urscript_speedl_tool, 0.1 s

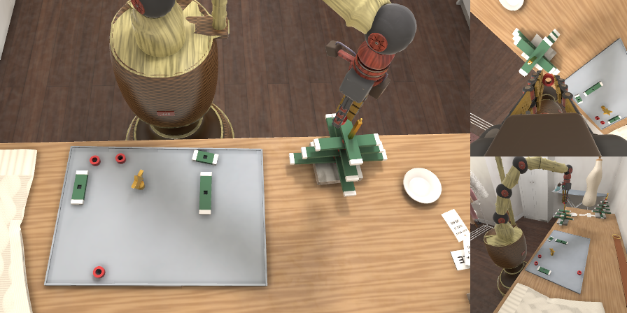R 278 792 486, -1 100 -1, -63 -1 -78, 25. Base. Camera 1080, 3 90 43, 100 -4 0

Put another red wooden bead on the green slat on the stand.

speedl(in_tool([0.082, -0.119, -0.016, 0.00, -0.01, -0.05]), a=5)
rq_move(255)
set_base([0.000, 0.000, 0.00])
